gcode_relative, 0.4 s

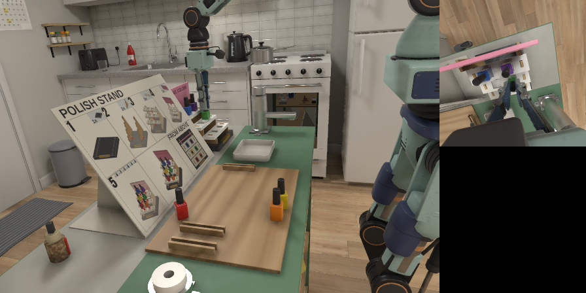R 661 -93 136, 1 1 -100, -2 -100 -1, 14. Base. Camera 271 905 376, 31 -88 -35, -95 -30 -8

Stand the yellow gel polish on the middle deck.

G91 G1 X0.0 Y0.0 Z0.0 A0.0 B0.0 C0.0 S29.1
